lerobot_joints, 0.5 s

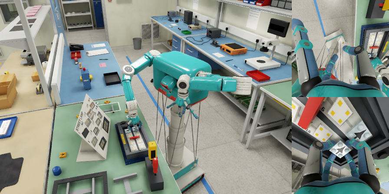R joints 90 8 -99 63 -76 69 -3, 445 23 58, -9 -4 -100, -32 -95 7, 38, tips 0 -26 124, 26 0 124, 0 25 124, -26 0 123. L joints 109 98 -93 134 -66 86 75, 301 338 310, -1 0 -100, 94 34 -1, 22, tips 0 18 123, 95 0 110, 0 -18 124, -96 0 108. Torso joints 531. Base. Camera 1051 1062 1071, -48 -70 -53, -82 58 -3
{"right_j1.pos": 89.6, "right_j2.pos": 8.4, "right_j3.pos": -99.2, "right_j4.pos": 62.9, "right_j5.pos": -76.3, "right_j6.pos": 69.3, "right_j7.pos": -3.1, "right_grip.pos": 30, "right_thumb_x.pos": 0.0, "right_thumb_y.pos": -26.0, "right_thumb_z.pos": 123.7, "right_index_x.pos": 26.0, "right_index_y.pos": 0.0, "right_index_z.pos": 123.8, "right_middle_x.pos": 0.0, "right_middle_y.pos": 25.4, "right_middle_z.pos": 124.0, "right_ring_x.pos": -25.5, "right_ring_y.pos": 0.0, "right_ring_z.pos": 123.2, "left_j1.pos": 109.0, "left_j2.pos": 98.4, "left_j3.pos": -92.5, "left_j4.pos": 134.3, "left_j5.pos": -66.2, "left_j6.pos": 85.6, "left_j7.pos": 74.6, "left_grip.pos": 17, "left_thumb_x.pos": 0.0, "left_thumb_y.pos": 17.5, "left_thumb_z.pos": 123.3, "left_index_x.pos": 94.7, "left_index_y.pos": 0.0, "left_index_z.pos": 109.9, "left_middle_x.pos": 0.0, "left_middle_y.pos": -17.9, "left_middle_z.pos": 123.6, "left_ring_x.pos": -96.4, "left_ring_y.pos": 0.0, "left_ring_z.pos": 108.3, "t1.pos": 531.1, "forward.pos": 0.0, "left.pos": 0.0, "turn_left.pos": 0.0}

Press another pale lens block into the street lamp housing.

{"right_j1.pos": 92.3, "right_j2.pos": 11.7, "right_j3.pos": -100.6, "right_j4.pos": 71.9, "right_j5.pos": -81.0, "right_j6.pos": 64.3, "right_j7.pos": 4.5, "right_grip.pos": 15, "right_thumb_x.pos": 0.0, "right_thumb_y.pos": -7.0, "right_thumb_z.pos": 114.4, "right_index_x.pos": -1.2, "right_index_y.pos": 0.0, "right_index_z.pos": 110.0, "right_middle_x.pos": 0.0, "right_middle_y.pos": -1.7, "right_middle_z.pos": 109.5, "right_ring_x.pos": 1.3, "right_ring_y.pos": 0.0, "right_ring_z.pos": 110.1, "left_j1.pos": 109.0, "left_j2.pos": 98.4, "left_j3.pos": -92.6, "left_j4.pos": 134.2, "left_j5.pos": -66.2, "left_j6.pos": 85.6, "left_j7.pos": 74.5, "left_grip.pos": 18, "left_thumb_x.pos": 0.0, "left_thumb_y.pos": 16.8, "left_thumb_z.pos": 123.3, "left_index_x.pos": 96.8, "left_index_y.pos": 0.0, "left_index_z.pos": 107.9, "left_middle_x.pos": 0.0, "left_middle_y.pos": -18.0, "left_middle_z.pos": 123.7, "left_ring_x.pos": -95.9, "left_ring_y.pos": 0.0, "left_ring_z.pos": 108.9, "t1.pos": 531.2, "forward.pos": 0.2, "left.pos": 0.0, "turn_left.pos": 0.0}
